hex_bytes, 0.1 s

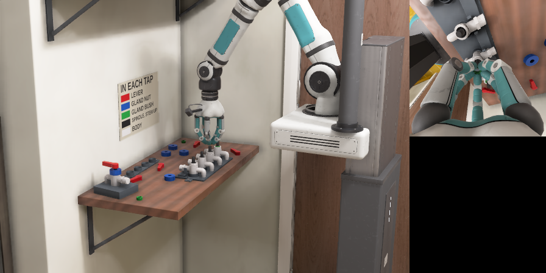R 19 571 2139, 1 100 0, 21 -1 98, 13, tips 0 -16 146, 14 -5 146, 9 11 146, -8 11 146, -14 -5 146. Base. Camera 666, 0 25 97, 100 0 0

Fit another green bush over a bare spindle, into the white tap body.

801804823800800800FF2800800800800800800800800800800800800800800800800800800
